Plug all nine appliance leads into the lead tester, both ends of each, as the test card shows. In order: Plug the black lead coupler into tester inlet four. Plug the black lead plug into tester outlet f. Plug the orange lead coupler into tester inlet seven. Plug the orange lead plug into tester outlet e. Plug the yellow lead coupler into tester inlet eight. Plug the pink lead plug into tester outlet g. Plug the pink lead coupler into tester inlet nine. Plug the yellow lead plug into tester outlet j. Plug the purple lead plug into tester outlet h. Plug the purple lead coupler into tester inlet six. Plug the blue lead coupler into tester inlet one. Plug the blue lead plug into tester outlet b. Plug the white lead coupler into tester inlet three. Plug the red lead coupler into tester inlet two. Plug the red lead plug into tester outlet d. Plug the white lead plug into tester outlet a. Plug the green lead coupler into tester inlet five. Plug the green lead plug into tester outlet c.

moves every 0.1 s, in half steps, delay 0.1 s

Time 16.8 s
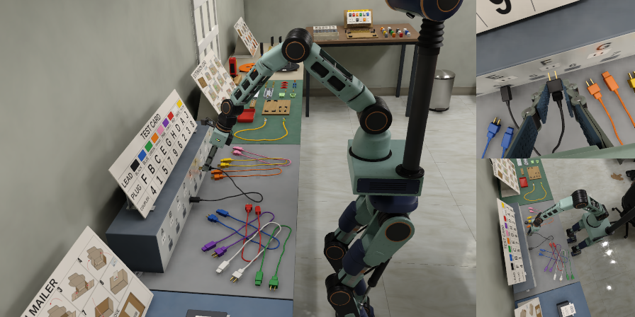C529 R456712626457590507517501599026e544587595

R488500502
R488500502
R491500504
R490498502
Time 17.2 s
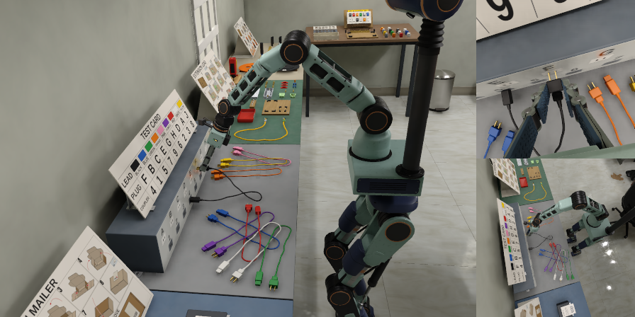C529 R454712626457590506517501599026e542589595

R488498502
R486498503
R484498504
R484498504
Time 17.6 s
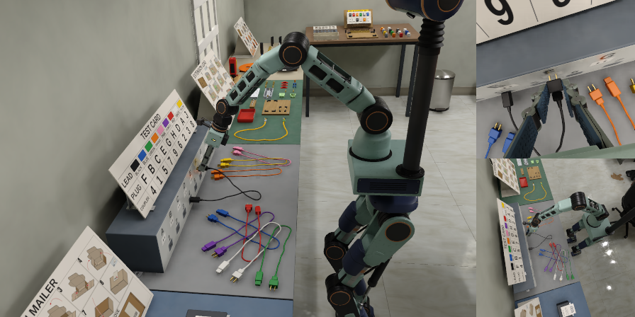C529 R452712626458591506517501599026e541590594

R482498505
R480500503501502504500
R478500504
R482500505
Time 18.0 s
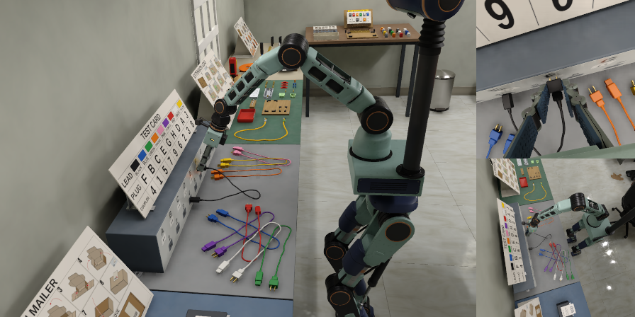C529 R451712626459591506517501598026e540591594

R491500504
R500498500
R500498500
hold
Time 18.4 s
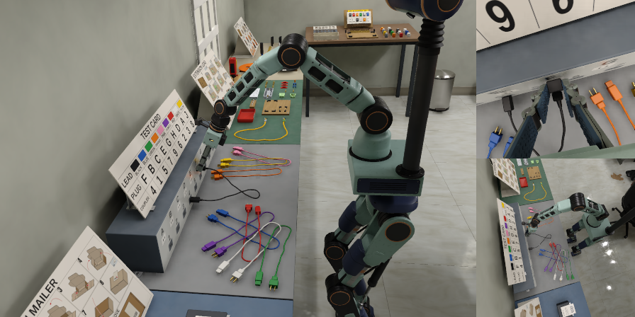C529 R450712627457590507518501598026e540591594

hold
R500498500500500500510
R500498500500500500507
hold
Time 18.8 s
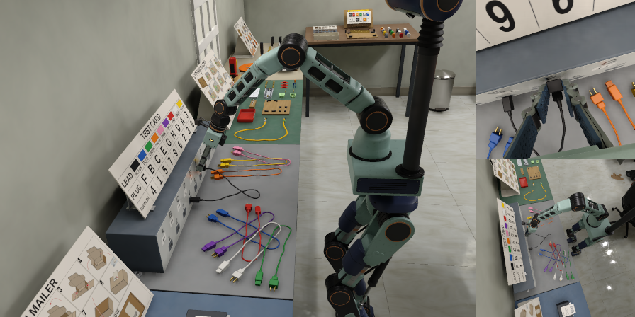C529 R450712627457590507518501598030e540591594

hold
R504496500
R520474501
R538456511500498500500
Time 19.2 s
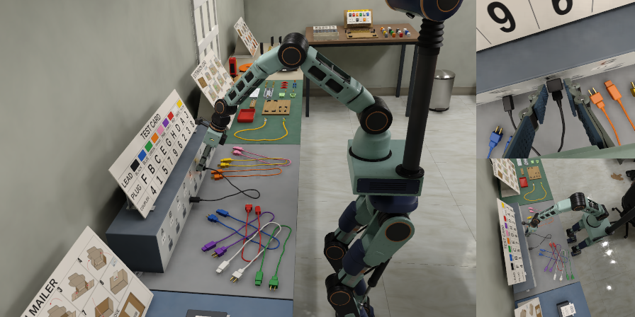C529 R451711627457590507518501598033e541590594

R554456546500492500500
R560472584499486498500
R553502610499480498500
R539534612499476498500
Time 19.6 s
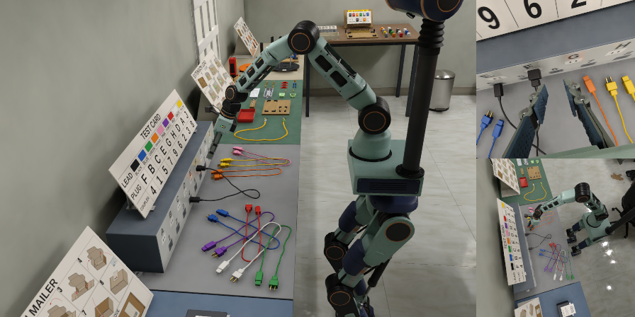C529 R462703639457590504510501599033e550582602

R526568595499474498500e495550598
R518586570502476499500
R510580537502486499500
R505560513500494500500
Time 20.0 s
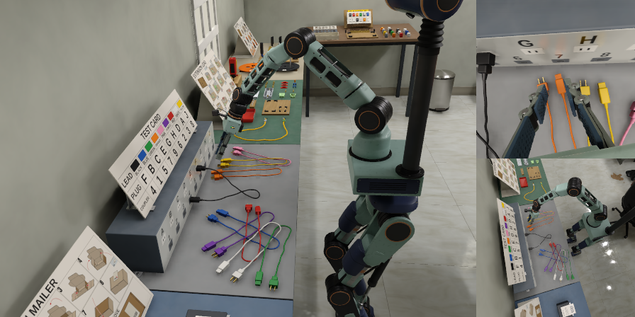C529 R468718658458591496492501600033e550592623

R501530502
hold
hold
hold
R495526498500502500496
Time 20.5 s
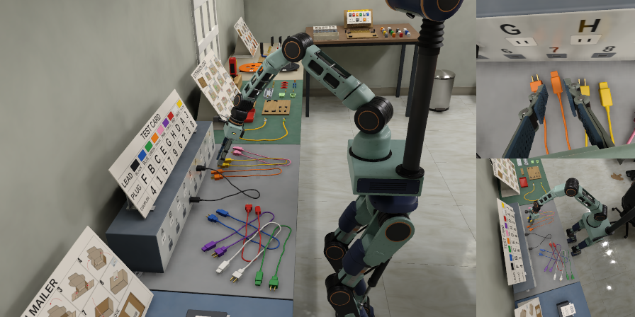C529 R468724658458591495490501600033e549597628

R490550497500504500500
R490558497502504499500
R494550500
R497530499
